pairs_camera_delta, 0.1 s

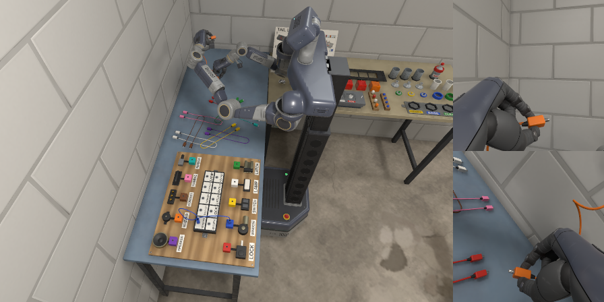R -57 -464 1804, -20 55 81, -96 7 -28, 2, tips 14 34 124, 19 57 125, 6 45 63, -10 43 56, -22 42 51. L -80 -616 1556, 52 -29 81, 36 93 10, 2, tips 15 -34 124, 16 -57 125, 6 -45 62, -10 -43 56, -22 -42 51. Base. Camera 1289, 0 -61 -79

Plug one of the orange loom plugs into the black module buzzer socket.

R: position x=+4 y=+20 z=+21 rotation rx=+12.3 ry=-0.2 rz=+0.3 grip=-2 thumb thumb_x=+3 thumb_y=+16 thumb_z=-6 index index_x=+0 index_y=-16 index_z=-7 middle middle_x=+0 middle_y=+0 middle_z=+0 ring ring_x=+0 ring_y=+0 ring_z=+0 little little_x=+1 little_y=-1 little_z=+1 | L: position x=+14 y=-43 z=-20 rotation rx=-2.6 ry=+6.7 rz=-6.2 grip=-2 thumb thumb_x=+2 thumb_y=-18 thumb_z=-6 index index_x=+3 index_y=+17 index_z=-7 middle middle_x=+0 middle_y=+0 middle_z=+0 ring ring_x=+0 ring_y=+0 ring_z=+0 little little_x=+1 little_y=+1 little_z=+1 | base forward=+0 left=+0 turn_left=+0.0
